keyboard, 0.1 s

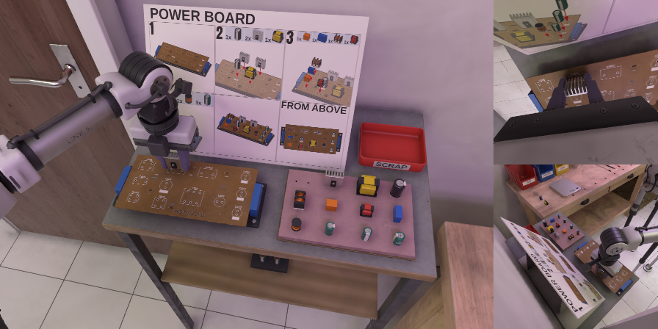R -181 625 472, 0 100 0, 98 0 -19, 33. Camera 675, -5 80 59, 100 6 0

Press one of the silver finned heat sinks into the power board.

> x10
